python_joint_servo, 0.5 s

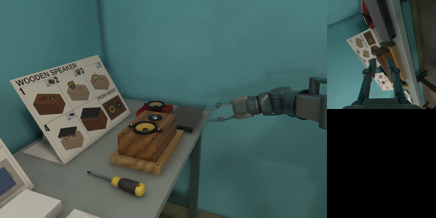R joints 59 76 74 74 74 -57 18, 571 -498 108, 94 2 -35, -33 36 -87, 27. Torso joints 620. Base. Camera 438 286 466, 34 -85 -40, -93 -37 -1
arm.servo_j([1.021, 1.333, 0.074, 0.074, 1.296, -1.000, 0.315])
arm.gripper.move(0.027)
torso.move(0.620)
base.move(0.000, 0.000, 0.000)

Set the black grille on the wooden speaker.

arm.servo_j([1.108, 1.369, 0.123, 0.123, 1.187, -1.074, 0.022])
